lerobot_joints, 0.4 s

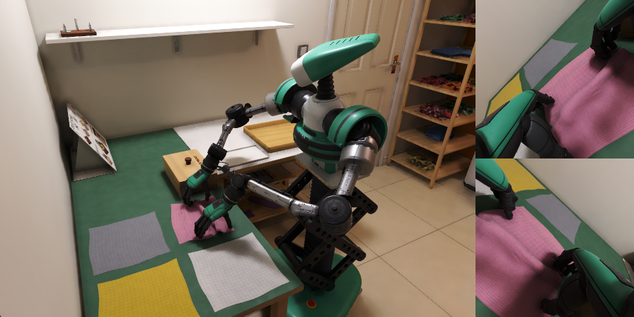R joints 64 45 -77 105 35 -63 58, 534 -111 15, 0 0 -100, 99 16 0, 63, tips 15 8 124, 21 86 123, 4 86 125, -13 83 122, -28 89 109. L joints 56 38 -68 105 28 -73 57, 525 81 15, -1 1 -100, -99 12 1, 96, tips 15 11 123, 21 -105 125, 4 -112 124, -12 -104 122, -27 -102 103. Torso joints 244. Base. Camera 801 1001 815, -33 -82 -47, -93 37 0
{"right_j1.pos": 64.4, "right_j2.pos": 45.1, "right_j3.pos": -76.6, "right_j4.pos": 105.5, "right_j5.pos": 34.7, "right_j6.pos": -63.2, "right_j7.pos": 57.6, "right_grip.pos": 66, "right_thumb_x.pos": 14.7, "right_thumb_y.pos": 7.6, "right_thumb_z.pos": 124.1, "right_index_x.pos": 20.6, "right_index_y.pos": 86.1, "right_index_z.pos": 123.2, "right_middle_x.pos": 4.2, "right_middle_y.pos": 85.7, "right_middle_z.pos": 125.0, "right_ring_x.pos": -12.6, "right_ring_y.pos": 82.9, "right_ring_z.pos": 122.0, "right_little_x.pos": -27.6, "right_little_y.pos": 88.8, "right_little_z.pos": 109.1, "left_j1.pos": 56.2, "left_j2.pos": 37.7, "left_j3.pos": -67.7, "left_j4.pos": 105.3, "left_j5.pos": 27.9, "left_j6.pos": -72.7, "left_j7.pos": 57.3, "left_grip.pos": 100, "left_thumb_x.pos": 14.8, "left_thumb_y.pos": 11.0, "left_thumb_z.pos": 123.0, "left_index_x.pos": 20.7, "left_index_y.pos": -104.5, "left_index_z.pos": 124.6, "left_middle_x.pos": 4.4, "left_middle_y.pos": -111.8, "left_middle_z.pos": 123.9, "left_ring_x.pos": -12.4, "left_ring_y.pos": -103.9, "left_ring_z.pos": 121.7, "left_little_x.pos": -27.4, "left_little_y.pos": -102.4, "left_little_z.pos": 103.2, "t1.pos": 243.7, "forward.pos": 0.0, "left.pos": 0.0, "turn_left.pos": 0.0}

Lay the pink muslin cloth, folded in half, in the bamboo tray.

{"right_j1.pos": 64.4, "right_j2.pos": 44.9, "right_j3.pos": -76.7, "right_j4.pos": 105.2, "right_j5.pos": 34.9, "right_j6.pos": -63.1, "right_j7.pos": 57.5, "right_grip.pos": 70, "right_thumb_x.pos": 14.8, "right_thumb_y.pos": 7.8, "right_thumb_z.pos": 124.1, "right_index_x.pos": 20.2, "right_index_y.pos": 93.3, "right_index_z.pos": 123.4, "right_middle_x.pos": 4.3, "right_middle_y.pos": 85.3, "right_middle_z.pos": 125.5, "right_ring_x.pos": -12.2, "right_ring_y.pos": 85.2, "right_ring_z.pos": 121.6, "right_little_x.pos": -27.1, "right_little_y.pos": 88.0, "right_little_z.pos": 109.1, "left_j1.pos": 56.2, "left_j2.pos": 37.6, "left_j3.pos": -67.7, "left_j4.pos": 105.2, "left_j5.pos": 27.9, "left_j6.pos": -72.6, "left_j7.pos": 57.3, "left_grip.pos": 100, "left_thumb_x.pos": 14.9, "left_thumb_y.pos": 12.0, "left_thumb_z.pos": 122.6, "left_index_x.pos": 20.6, "left_index_y.pos": -105.8, "left_index_z.pos": 124.1, "left_middle_x.pos": 4.3, "left_middle_y.pos": -107.0, "left_middle_z.pos": 125.1, "left_ring_x.pos": -12.4, "left_ring_y.pos": -106.6, "left_ring_z.pos": 121.6, "left_little_x.pos": -28.0, "left_little_y.pos": -104.3, "left_little_z.pos": 102.5, "t1.pos": 243.7, "forward.pos": 0.0, "left.pos": 0.0, "turn_left.pos": 0.0}
